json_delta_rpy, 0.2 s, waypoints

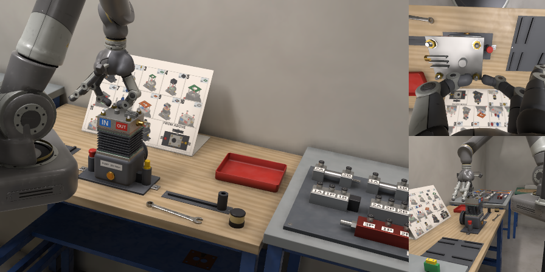R 387 316 997, 1 0 -100, -65 76 0, 18, tips 0 -22 158, 30 122 160, 0 20 161, -30 125 157. Base. Camera -183 -1186 1596, 47 79 -39, 88 -47 9

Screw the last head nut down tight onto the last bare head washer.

{"arm": {"position": {"x": -0.6, "y": -0.9, "z": 0.8}, "rotation": {"roll": -0.1, "pitch": 0.3, "yaw": 48.2}, "thumb": {"thumb_x": 0.0, "thumb_y": 0.2, "thumb_z": 0.1}, "index": {"index_x": 0.0, "index_y": 4.1, "index_z": -4.1}, "middle": {"middle_x": 0.0, "middle_y": -0.2, "middle_z": 0.1}, "ring": {"ring_x": 0.0, "ring_y": -1.0, "ring_z": 0.7}}}
